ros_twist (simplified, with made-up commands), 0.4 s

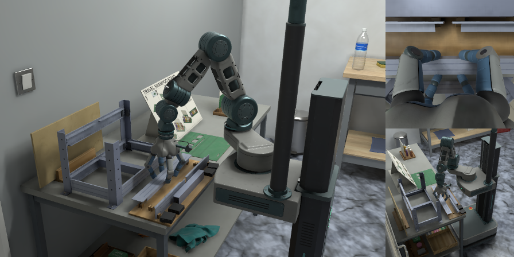R 392 84 50, 4 0 -100, 71 70 3, 62, tips 0 -40 157, 41 0 157, 0 41 157, -41 0 157. Base. Camera -261 1275 791, 38 -84 -38, -91 -42 1

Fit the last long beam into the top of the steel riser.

twist: {linear: {x: 0.000, y: 0.000, z: 0.030}, angular: {x: 0.00, y: 0.00, z: 0.00}}
gripper: {position: 0.047}
thumb: {thumb_x: 0.000, thumb_y: 0.000, thumb_z: 0.000}
index: {index_x: 0.000, index_y: 0.000, index_z: 0.000}
middle: {middle_x: 0.000, middle_y: 0.000, middle_z: 0.000}
ring: {ring_x: 0.000, ring_y: 0.000, ring_z: 0.000}
cmd_vel: {linear: {x: 0.000, y: 0.000}, angular: {z: 0.000}}
